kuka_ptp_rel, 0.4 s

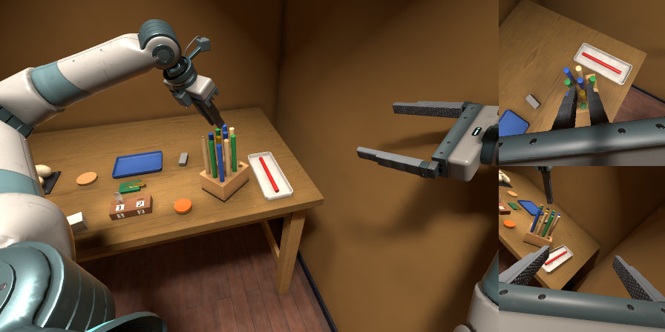R joints 49 -3 -10 111 59 -92 139, 645 75 1146, 33 89 -30, 89 -19 42, 128. L joints 97 81 -77 117 83 -81 35, 573 485 1071, 50 -2 -86, -3 -100 0, 19. Torso joints 663. Camera 125 52 1400, 64 45 -63, 58 -82 0

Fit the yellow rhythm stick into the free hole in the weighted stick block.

R: PTP_REL {A1 0.05, A2 -0.02, A3 -0.02, A4 -0.10, A5 -0.02, A6 0.01, A7 -0.02}
L: PTP_REL {A1 5.76, A2 0.83, A3 2.99, A4 5.46, A5 5.07, A6 -7.03, A7 4.45}
L: GRIP(59.5)
